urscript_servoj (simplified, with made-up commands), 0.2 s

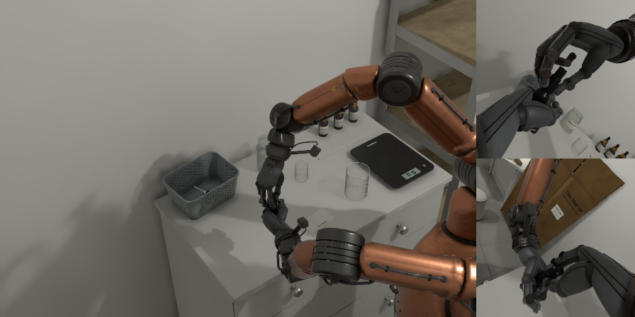R joints -23 41 -36 92 -127 -54 76, 526 -103 1061, -5 5 -100, 40 92 3, 12, tips 12 26 104, 20 51 105, 5 52 105, -8 34 48. L joints 2 69 13 99 -63 -56 86, 512 -153 1018, -17 -99 0, -99 17 0, 0, tips 22 -54 89, 17 -34 56, 2 -30 52, -8 -29 47. Torso joints 182. Camera 318 1041 2218, 19 -73 -66, -98 -21 -5
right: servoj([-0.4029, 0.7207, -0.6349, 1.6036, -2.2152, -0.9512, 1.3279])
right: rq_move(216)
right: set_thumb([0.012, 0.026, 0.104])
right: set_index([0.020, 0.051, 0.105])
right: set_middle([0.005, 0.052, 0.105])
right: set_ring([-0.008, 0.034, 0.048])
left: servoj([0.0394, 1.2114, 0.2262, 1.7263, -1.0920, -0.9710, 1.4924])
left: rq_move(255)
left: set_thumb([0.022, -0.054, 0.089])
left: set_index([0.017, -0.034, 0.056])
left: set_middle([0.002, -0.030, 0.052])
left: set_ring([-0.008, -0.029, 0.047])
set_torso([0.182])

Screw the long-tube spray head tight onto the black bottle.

right: servoj([-0.5639, 0.6510, -0.7281, 1.8086, -2.0724, -0.6066, 1.5748])
right: rq_move(255)
right: set_thumb([0.015, 0.043, 0.098])
right: set_index([0.018, 0.043, 0.102])
right: set_middle([0.004, 0.043, 0.101])
right: set_ring([-0.008, 0.035, 0.048])
left: servoj([0.0382, 1.2103, 0.2261, 1.7265, -1.0906, -0.9682, 1.4922])
left: set_thumb([0.023, -0.070, 0.075])
left: set_index([0.017, -0.035, 0.049])
left: set_middle([0.002, -0.034, 0.048])
left: set_ring([-0.008, -0.032, 0.044])
